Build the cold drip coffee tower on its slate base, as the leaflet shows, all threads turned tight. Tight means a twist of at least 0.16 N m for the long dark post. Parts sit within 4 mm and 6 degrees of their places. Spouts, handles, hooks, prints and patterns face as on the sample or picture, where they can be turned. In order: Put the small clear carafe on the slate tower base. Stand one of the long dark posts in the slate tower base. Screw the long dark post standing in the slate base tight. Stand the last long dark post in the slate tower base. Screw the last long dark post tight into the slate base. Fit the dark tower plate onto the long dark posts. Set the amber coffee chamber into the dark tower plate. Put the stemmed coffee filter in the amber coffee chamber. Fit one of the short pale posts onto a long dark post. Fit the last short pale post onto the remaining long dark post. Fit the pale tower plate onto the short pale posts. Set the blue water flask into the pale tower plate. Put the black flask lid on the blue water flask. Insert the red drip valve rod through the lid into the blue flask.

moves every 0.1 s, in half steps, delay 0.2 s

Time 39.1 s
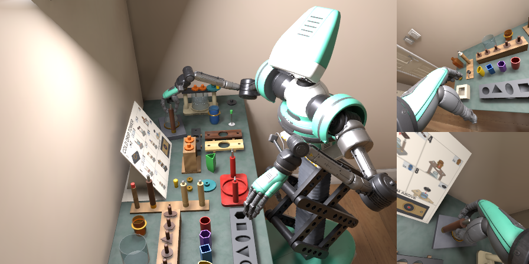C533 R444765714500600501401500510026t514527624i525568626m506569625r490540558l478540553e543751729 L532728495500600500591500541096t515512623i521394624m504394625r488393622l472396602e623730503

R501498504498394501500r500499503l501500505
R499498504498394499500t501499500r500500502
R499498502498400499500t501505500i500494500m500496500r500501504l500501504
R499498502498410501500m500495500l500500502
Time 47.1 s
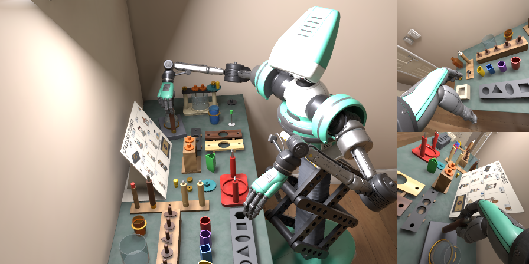C533 R444765715500600500481500402018t515532623i524566625m506565625r490540564l479539557e526728732 L532728495500600500591500541096t515512623i521394624m504394625r488393622l472396602e623730503

R502500499502558501500t502510497i498492498m500493498r500500497l501501498
R502498499501570502500t502508497i498494498m499494498r500500497l500500498
R502500499500584500500t502510497i498493498l500500498
R502500499500596500500t502512496m500493497r500501497l500500498
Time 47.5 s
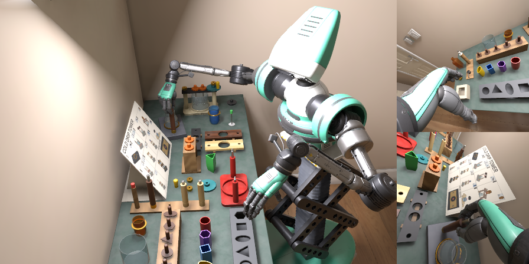C533 R444765715500600501443501418018t515532624i524564625m506564625r491540560l479540554e536735735 L532728495500600500591500541096t515512623i521394624m504394625r488393622l472396602e623729503

R502498499500600500500t502514496i499492498m500493497
R499498498501602502500l500501499
R499498498501602502500m500492497r499501499l500501499
R499498498500600500500
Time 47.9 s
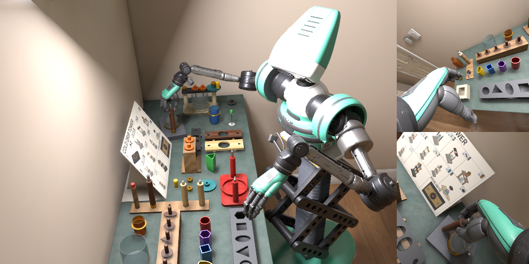C533 R444765715501600500403501476017t515532623i524564625m506564625r491541557l479540552e546743735 L532728495500600500591500541096t515512623i521394624m504394625r488393622l472396602e623729503

R498498499500600500500
R498498499500602500500r500501499l500501499
R497498497500602500500e441450499
R498498499502588499500t502509498i499495499m500496499
